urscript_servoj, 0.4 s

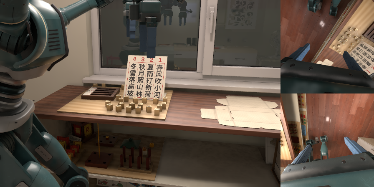R joints -26 134 39 109 -52 82 -140, 401 -262 392, 0 0 -100, 0 -100 0, 110. L joints 118 35 -92 104 -64 98 -109, 400 116 405, 0 0 -100, 0 100 0, 110. Torso joints 381. Base. Camera 282 -948 478, 14 95 -28, 99 -15 0
servoj([-0.4580, 2.3388, 0.6751, 1.8947, -0.9073, 1.4261, -2.4372]) # right
rq_move(0) # right
servoj([2.0626, 0.6057, -1.6012, 1.8099, -1.1161, 1.7142, -1.9084]) # left
rq_move(0) # left
set_torso([0.381])
set_base([0.000, 0.000, 0.0000])

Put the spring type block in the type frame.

set_base([0.001, 0.009, -0.0435])
